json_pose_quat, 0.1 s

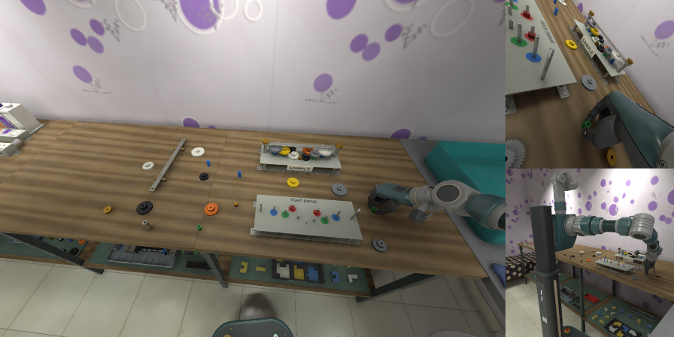R 428 -453 18, 0 1 -100, 91 42 0, 1, tips 15 35 124, 17 59 125, 6 43 70, -10 40 62, -21 39 56. Base. Camera 130 -12 592, 67 -5 -74, -7 -100 0
{"arm": {"position": [0.428, -0.453, 0.018], "rotation": [0.001, -0.537, -0.844, -0.003], "gripper": 0.001, "thumb": [0.015, 0.035, 0.124], "index": [0.017, 0.059, 0.125], "middle": [0.006, 0.043, 0.070], "ring": [-0.010, 0.040, 0.062], "little": [-0.021, 0.039, 0.056]}, "base": [0.000, 0.000, 0.000]}

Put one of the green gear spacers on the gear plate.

{"arm": {"position": [0.428, -0.453, 0.030], "gripper": 0.000, "thumb": [0.016, 0.045, 0.121], "index": [0.018, 0.049, 0.122], "middle": [0.006, 0.043, 0.067], "ring": [-0.010, 0.040, 0.059], "little": [-0.020, 0.040, 0.054]}}
